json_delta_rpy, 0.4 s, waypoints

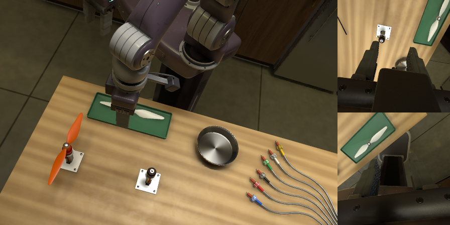R 291 -5 1195, 4 1 -100, 22 -98 0, 50. L 372 265 1183, -1 0 -100, -75 -67 0, 50. Base. Camera 601 551 1795, -44 -32 -84, -79 59 18

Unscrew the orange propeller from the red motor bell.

{"right": {"position": {"x": 80.0, "y": 64.2, "z": -78.0}, "rotation": {"roll": 10.4, "pitch": -20.9, "yaw": 11.4}}, "left": {"position": {"x": 31.9, "y": -24.1, "z": -20.5}, "rotation": {"roll": 0.0, "pitch": -0.6, "yaw": -21.7}}, "base": {"forward": -0.1, "left": 0.0, "turn_left": 0.0}}
